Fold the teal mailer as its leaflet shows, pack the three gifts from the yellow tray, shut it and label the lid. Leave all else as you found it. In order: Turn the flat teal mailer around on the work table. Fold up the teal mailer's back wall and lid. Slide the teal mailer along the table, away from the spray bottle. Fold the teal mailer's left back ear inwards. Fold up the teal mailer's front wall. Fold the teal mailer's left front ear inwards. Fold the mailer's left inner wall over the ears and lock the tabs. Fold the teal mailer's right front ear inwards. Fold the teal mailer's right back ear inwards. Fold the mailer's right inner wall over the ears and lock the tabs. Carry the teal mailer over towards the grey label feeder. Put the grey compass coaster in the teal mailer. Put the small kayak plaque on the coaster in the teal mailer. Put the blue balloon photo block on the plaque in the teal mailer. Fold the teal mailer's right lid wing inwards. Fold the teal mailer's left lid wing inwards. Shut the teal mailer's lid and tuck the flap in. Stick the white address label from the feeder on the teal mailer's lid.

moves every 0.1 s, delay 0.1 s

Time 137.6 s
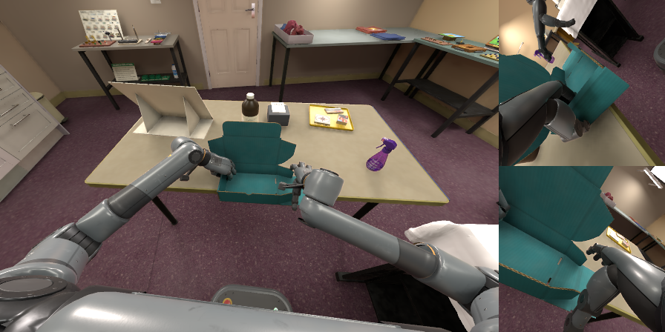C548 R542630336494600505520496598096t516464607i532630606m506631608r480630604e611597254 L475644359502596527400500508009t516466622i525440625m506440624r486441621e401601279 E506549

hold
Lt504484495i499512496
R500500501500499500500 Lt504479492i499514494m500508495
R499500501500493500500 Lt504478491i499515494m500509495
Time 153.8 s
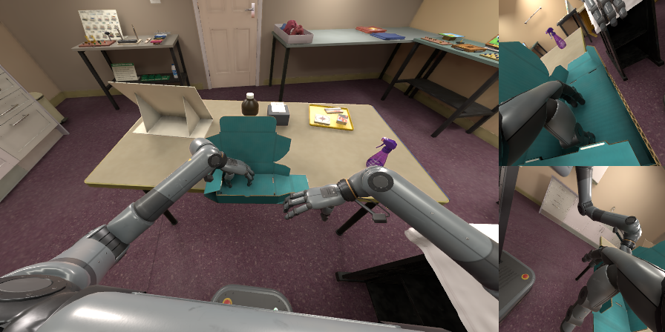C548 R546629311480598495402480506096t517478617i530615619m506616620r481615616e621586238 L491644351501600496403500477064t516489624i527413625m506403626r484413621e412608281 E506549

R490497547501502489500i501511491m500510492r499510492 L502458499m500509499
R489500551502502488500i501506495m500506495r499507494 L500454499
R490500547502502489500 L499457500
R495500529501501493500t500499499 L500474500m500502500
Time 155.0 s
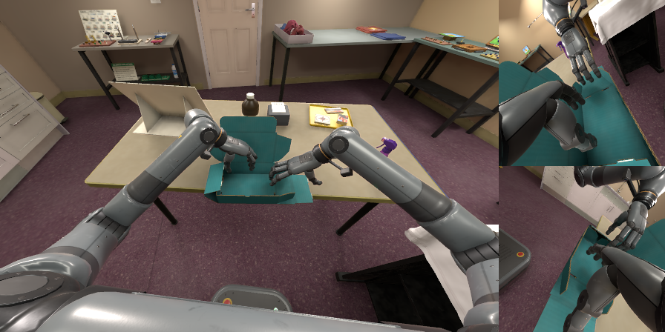C548 R542627339502600497400502508096t517463606i532630606m506631607r479631604e612587267 L492620351501600496403500477065t517494624i527413625m506412625r484413621e412602289 E506549

hold
hold
R486501510 L479500498500502498500t500506500i501494500m500494500r499494500e490503488
R471503520 L457499496501504496500t500512500i501489500m500489500r499489500
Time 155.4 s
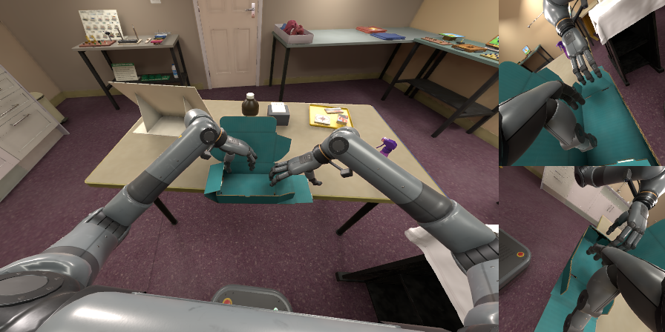C548 R542627339502600497400502509096t517463606i532630606m506631607r479631604e612587267 L491620351501600496402501478065t517494624i527413625m506412625r484412621e412602289 E506549

R463503524 L447500496501505496500t500515499i501485500m500484500r499487500
R464504523501501500500 L448500496501505495500t500514498i501487499m500486500r499488500
R470511520501501500500 L453500495501505492500
R477520516 L459501495501504490500i500497499r499494500
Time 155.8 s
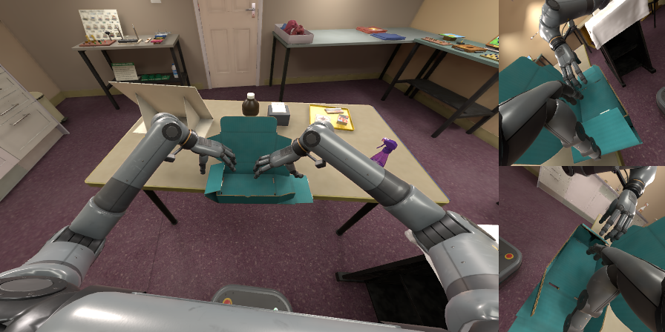C548 R527629349502600497400502509096t517463606i532630606m506631607r479631604e602589278 L470620349509600498402509485096t517510623i529396624m506395625r482397621e403602278 E506549

R487529510 L469503496502502487500
R495535504 L478504497502501484500
R500533501 L485504497502500483500
R500527500 L488504497502499483500
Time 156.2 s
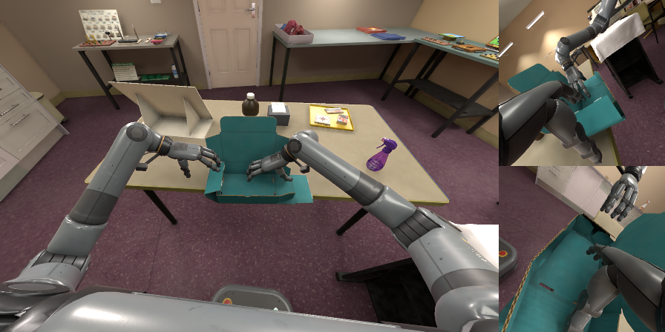C548 R522642353502600497400502509096t517463606i532630606m506631607r479631604e594593282 L458620348531595501406531488096t517513622i529396624m506394625r482393621e398605268 E506549

R500521500 L489505497502499483500
R500516500 L490506497502499483500
R500514500 L490506496502499483500
R500515499 L491505496502499485500
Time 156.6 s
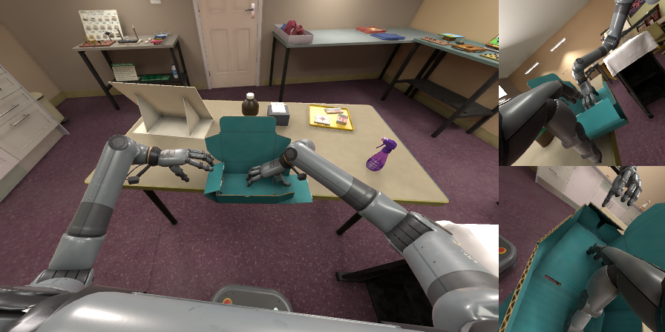C548 R521650354501600498400501509096t517463606i532630606m506633605r479631604e592596282 L454622347555584505417555488096t517513622i529396624m506394625r482393621e402611260 E506549

R500514499m500498503 L494504499501500491500
L498503502500500497500
Rm500497504
hold
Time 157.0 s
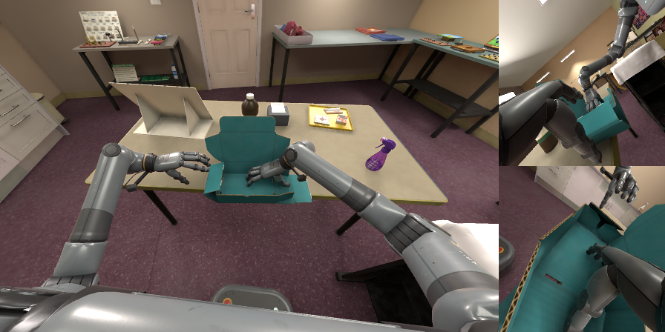C548 R521651355500600499400500509096t517463606i532630606m506633605r479631604e591597282 L452623346564576507424565488096t517513622i529396624m506394625r482393621e404613258 E506549

Ri500499500m500496505
hold
Rm500495505 L499501503
Rm500495506 L499502505
hold
Rm500494506
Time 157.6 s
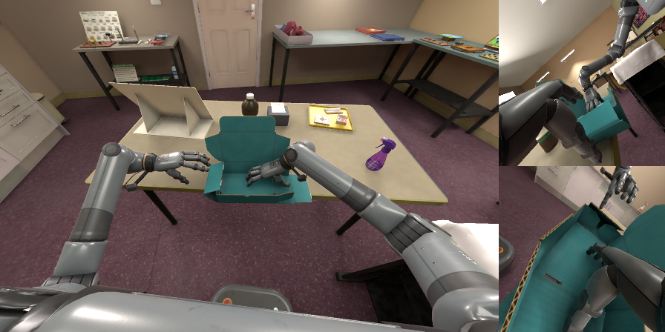C548 R521650355499600499400499509096t517463606i532630606m506633606r479631604e592597282 L452623347564577507424564488096t517513622i529396624m506394625r482393621e404613259 E506549

hold
hold
Rm500493505 L503508501501500492500
L506515500502500484500
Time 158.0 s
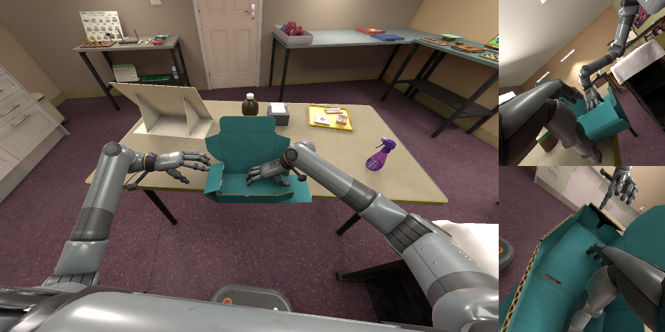C548 R521650355499600499400499509096t517463606i532629606m506633607r479631604e592597282 L452623347565576507425565489096t517513622i529396624m506394625r482393621e404613259 E506549

Rt499501501 L509518500503501481500
Rm500493506 L512517500503501482500
R501514499 L518512502501501487500
Rm500492506 L523507504500502492500
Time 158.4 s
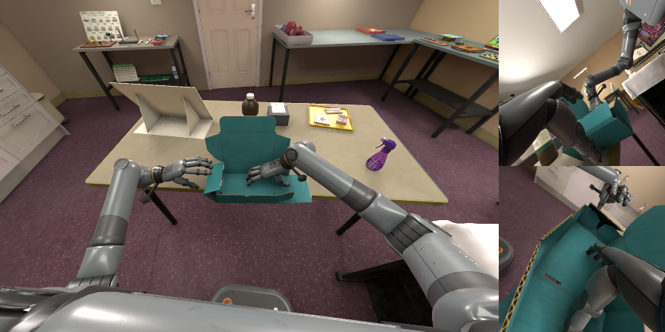C548 R521650355499600499400499509096t517463606i532629606m506633607r479631604e592597282 L457629346583555509445583492096t517513622i529396624m506394625r482393621e413618258 E506549

L524502505500503496500
L524498506500504498500
Rm500491506 L521494510500505499500
L518491514500507500500
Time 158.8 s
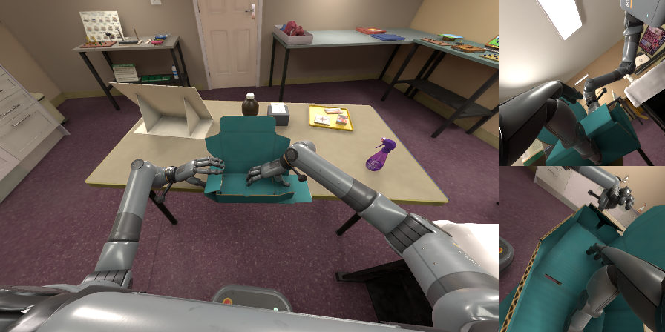C548 R521650355499600499400499509096t517463606i532629606m506633607r479631604e592597282 L468628347586550505450587495096t517513622i529396624m506394625r482393621e418620261 E506549

L517491517500508500500
Rm500491506 L516493517500508500500
Rm500490506 L511496512499505500500
Lt499497501
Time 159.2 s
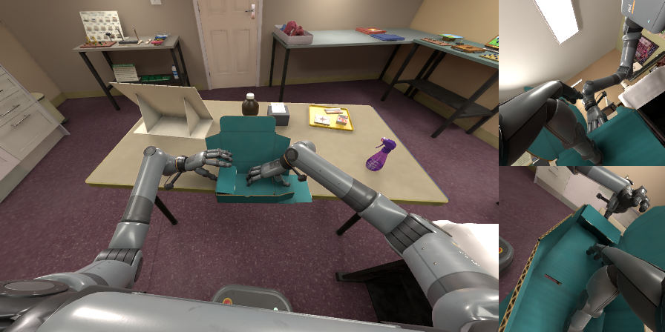C548 R521650355499600499400499509096t517463606i532629606m506632607r479631604e592597282 L475624353586550495450586501096t518516621i529396624m506394625r482393621e421618272 E506549

hold
Lt498494502
Rt499502501m500490506 Lt498492503i500502501m500502500r500503500
L500504503500500499500t498488503i499507501m500508500r501508500
Rm500489506 L499506504500500498500t498485503i499511501m500511500r501512500
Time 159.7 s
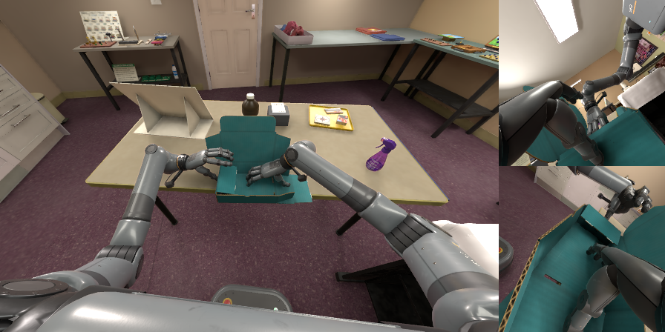C548 R521650355499600499400499509096t517463606i532629606m506632607r479631604e592597282 L476624353586550494449586501096t518516621i529397624m506394625r482394621e421617274 E506549

L499506504500500499500t498484503i499511500m500511500r501511500
L501505504500500502500t498485502i499509499m500511500r501512500
L502505503501500503500i499509499m500512500r501512500
L503505503501500503500t497492501i499510500m500512500r501512500
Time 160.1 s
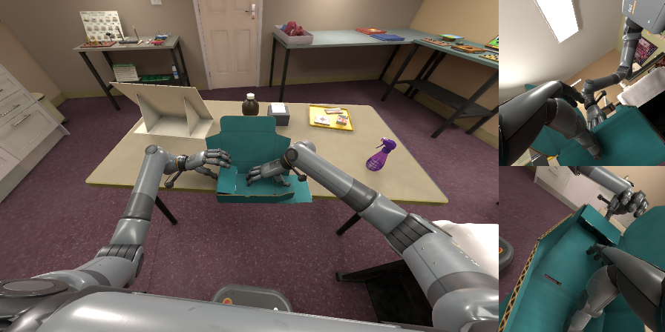C548 R521650355499600499400499509096t517463606i532629606m506632607r479631604e592597282 L475626354585552494448586501083t519508623i528410625m506407625r483407621e421617275 E506549

L503504503500500504500t498502499i499506500m500511500r501510500
Rt498502502m500489507 L502503503500499504500t498493502i500501500m500498499r500502500
Rm500488507 L502504502500499505500t498492502
L501506502500500505500t498487502i500503500m500499500r500501500
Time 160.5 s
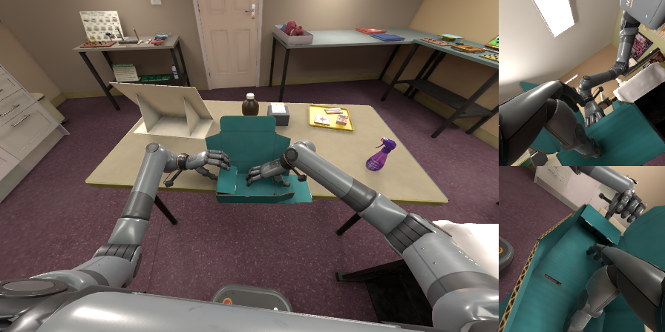C548 R521650355499600499400499509096t517463606i532629606m506632607r479631604e592597282 L475627354582557495443582501072t519507623i527418625m506419625r484420621e420616275 E506549

L501506502500500506500t499489501r500504500
Rt499502502 L501505502500500506500
L502505502500500507500m500501500
Rm500487507 L502505502500500508500t499494500
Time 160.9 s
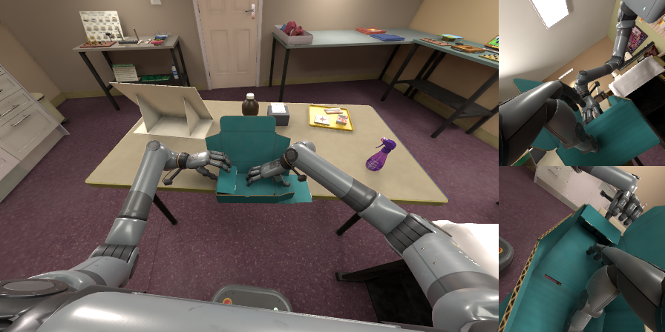C548 R521650355499600499400499509096t517463606i532629606m506632607r479631604e592597282 L475629354576565495435576501064t518500624i526421625m506417625r485421621e418616274 E506549

L502505502500500509500t499494500i500501500m500501500r500501500
L502505502500500510500t499495500i500502500r500502500
Rm500487508 L502506502500499511500t499495500i500503500m500502500
L502506502500499513500t499495500m500503500r500503500
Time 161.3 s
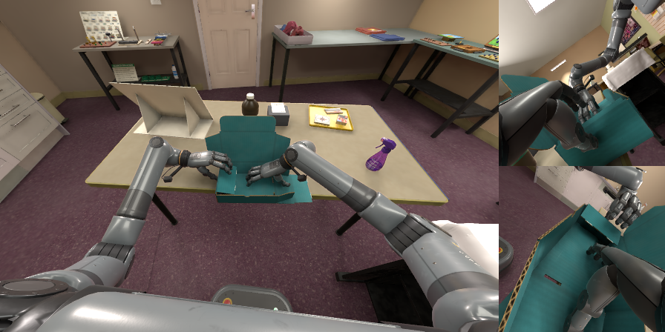C548 R521650355499600499400499509096t517463606i532629606m506632607r479631604e592597282 L475631354566575495425566502059t518495624i526422625m506418625r485423621e416614275 E506549

Rt499503502m500486508 L503506502500500515500t499495500i500503500m500503500r500503500
L503506503500500516500t500495500i500503500m500503500r500503500
L502504503500500511500t500495499i500504499m500504499r500503500
L500502502t500495499i500504499m500504499r500504500
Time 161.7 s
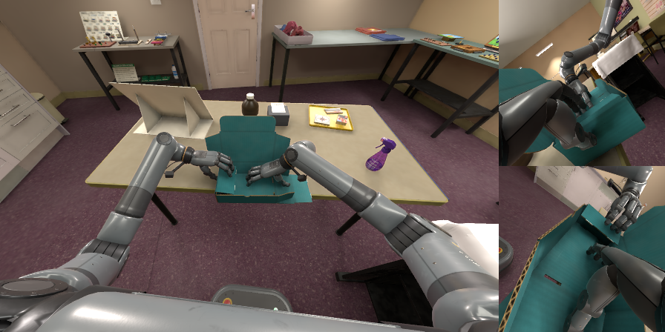C548 R521650355499600499400499509096t517463606i532629606m506632607r479631604e592597282 L475633354548588495412548502052t517491624i526425625m506421625r485426621e413612276 E506549

Lt500494499i500504499m500504499r500504500
Lt500494500i500504500m500504500r500504500
Rm500485508 L500501502501499500500t499499500i500500501m500501501r500501500
L497503504507496500500i500500501m500504501r500499500
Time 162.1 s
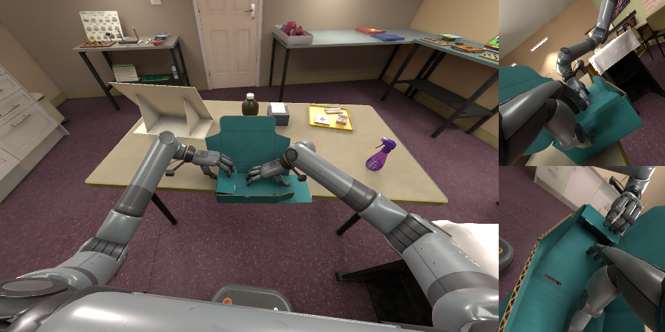C548 R521650355499600499400499509096t517463606i532629606m506632607r479631604e592597282 L475633354545589496411545502044t517488623i526430624m506426624r485431621e413612276 E506549

L494504505512494501500t500495500m500499500r500501500
L493503504508495501500t500488499i500504499m500501499
L492502503503498501500t500491499i500502499
L493502503500500502500t500492499i500505499m500502500r500503500
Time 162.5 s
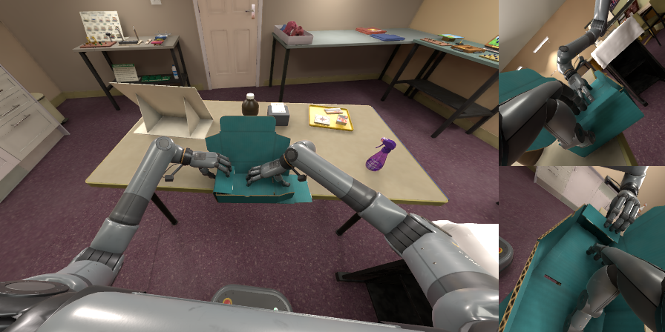C548 R521650355499600499400499509096t517463606i532629606m506632607r479631604e592597282 L473634355544589509410544501041t517486624i526430625m506427624r485431621e411614271 E506549

Rm500485508 L496504503500500504500t500496500i500505499m500502500
Rm500484508 L498508502500500506500t500496500
L499511502499500508500r500501500
Rt499503503 L499511502499500506500m500501500r500501500
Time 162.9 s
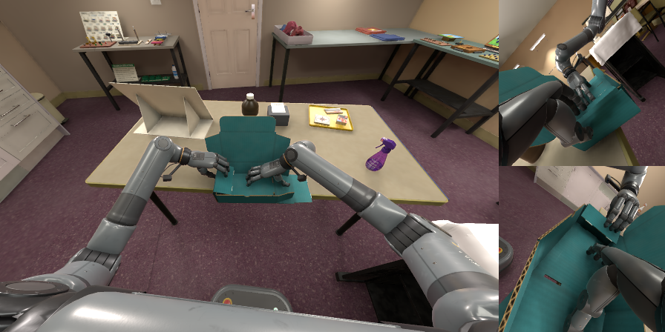C548 R521650355499600499400499509096t517463606i532629606m506632607r479631604e592597282 L471634355539591511408539502033t517478623i526429625m506429624r486434621e410613271 E506549

hold
hold
Li500505500
L499504503
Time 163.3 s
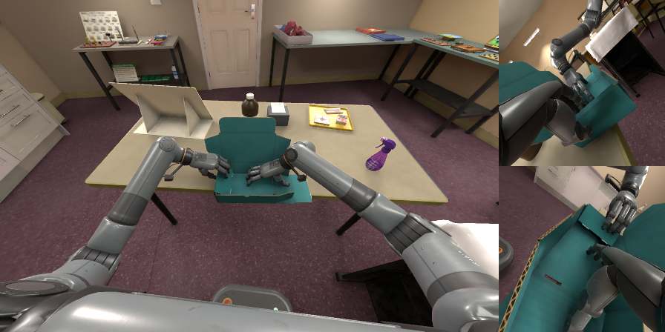C548 R521650355499600499400499509096t517463606i532629606m506632607r479631604e591597282 L471636355535593510406535502030t517477623i526430624m506430624r486434621e410612271 E506549

Rm500483508 L501505503502501501500
Rt499504503 L503506504504501501500t500497500i499507499m500503500r500502499
L503506504504501501500t500500501i500499500m500500501r500495500
Li500497500
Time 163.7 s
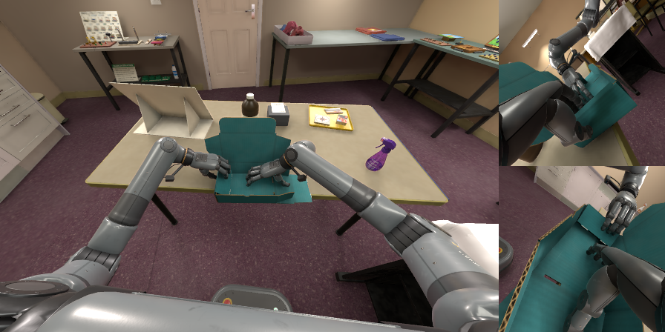C548 R521650355499600499400499509096t517463606i532629606m506632607r479631604e592597282 L472637356534593513406534504028t517476623i525432625m506430624r486435621e410613271 E506549

hold
L501503503i500497500
Rm500483509
hold
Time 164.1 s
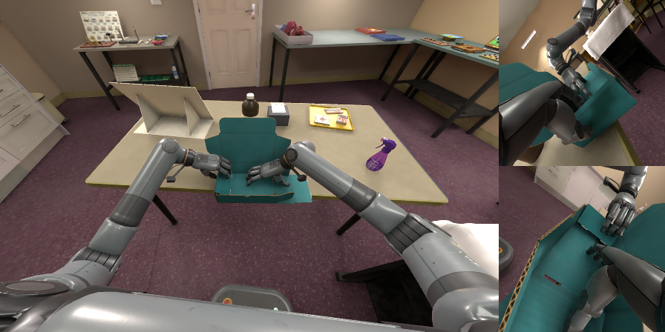C548 R521650355499600499400499509096t517463606i532629606m506631607r479631604e592597282 L472638356534593515406533505031t517477624i526429625m506430625r485430621e410613271 E506549

R500502502500500500500 Li500501500
hold
Rm500488505
Rm500493503 Li500502500
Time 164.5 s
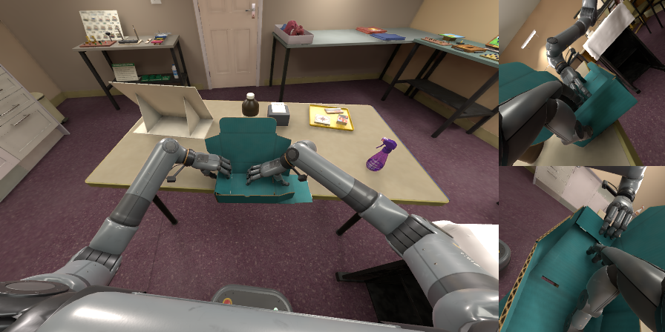C548 R520649355496600500400496509096t516464607i532629606m506624612r479631604e592597280 L473638356534593514406533505032t517477624i526428625m506430625r485430621e410613270 E506549

Rm500495502 Li500502499
R503507500498500497500t500502502m500496501 Li500503499
R505514499497501495500m500498501 L502502501501500500500
R507521497496501493500m500498501 L504503500503501500500
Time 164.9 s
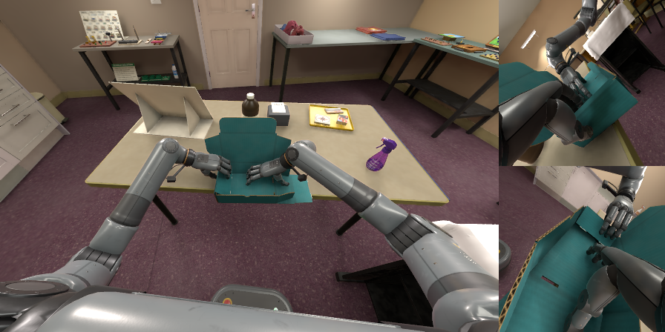C548 R520649355497600500400497509096t516464607i532629606m506624611r479631604e592597281 L473638356534593515406533505031t517477624i526429624m506430625r485430621e410613271 E506549

R507521497496501493500m500499502 L505504501505502500500
Rt501500500 L505505503505501501500t500497499i500502500
Rm500498505 L503506504504500503500
Rt502499500m500498505 L501507503503499504500
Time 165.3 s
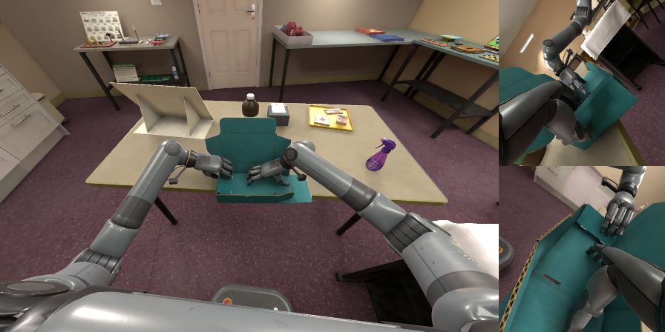C548 R521650355500600499400500510096t515465608i532629606m506628607r479631604e592597282 L474638356533592520406532508033t517479624i526430624m506430625r485430621e411614270 E506549

R504520498t503499500m500498505 L501507503502499504500t499496499
Rt503498499m500498505 L501507503502499506500
Rm500499505 L502509503501497510500t500496500i500500501
L504510503501496514500
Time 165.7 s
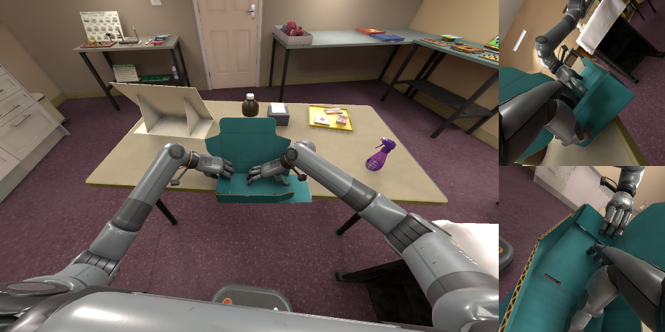C548 R521650355499600499400499510096t516464607i532629606m506629607r479631604e592597282 L474640357526593525404525509030t516477623i526431624m506430625r485430621e410614269 E506549

Rt503499500m500499505 L504510503500495516500t501496500
L504510502500495515500
L503507502500497509500
L501504502
